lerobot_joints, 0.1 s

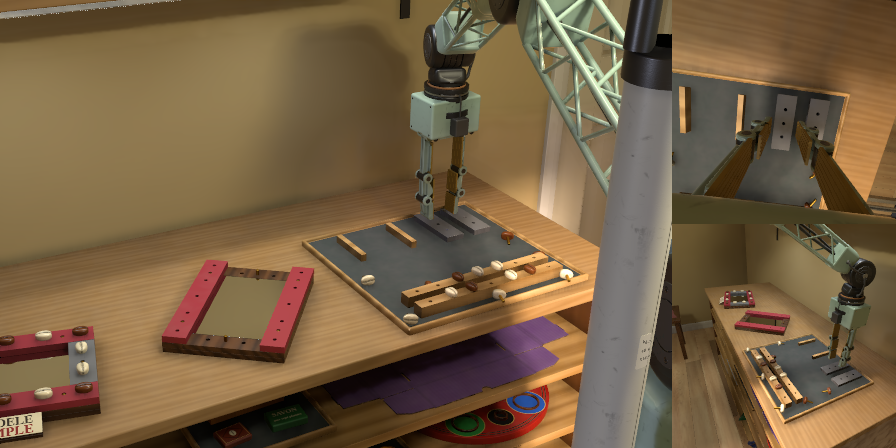R joints 19 68 54 0 59 -20, 1012 -346 848, 0 0 -100, 1 -100 0, 49. Torso joints 159. Camera -496 745 1681, 79 -44 -43, -48 -88 1
{"j1.pos": 19.4, "j2.pos": 67.6, "j3.pos": 54.0, "j4.pos": -0.1, "j5.pos": 58.6, "j6.pos": -20.2, "grip.pos": 28, "t1.pos": 159.1}

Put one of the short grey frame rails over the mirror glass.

{"j1.pos": 19.3, "j2.pos": 67.9, "j3.pos": 54.1, "j4.pos": -0.1, "j5.pos": 58.2, "j6.pos": -20.1, "grip.pos": 28, "t1.pos": 159.1}
